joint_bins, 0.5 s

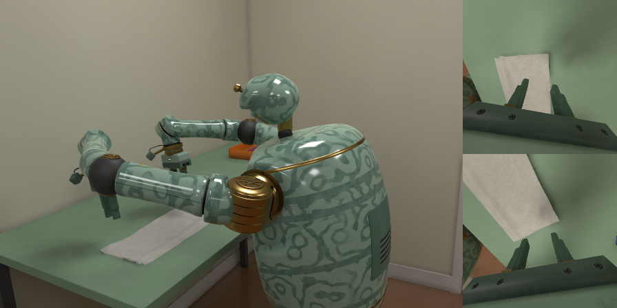R joints 111 19 -86 72 149 -131 28, 571 -107 99, -17 -1 -99, 95 -28 -16, 45. L joints 118 25 -99 66 152 -124 -23, 599 186 102, -18 0 -98, 94 -30 -17, 45. Torso joints 204. Base. Camera -308 953 548, 52 -82 -24, -85 -52 -5

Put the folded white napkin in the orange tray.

149 157 115 205 115 167 214 148 126 124 150 155 106 133 94 129 128 128 128 128
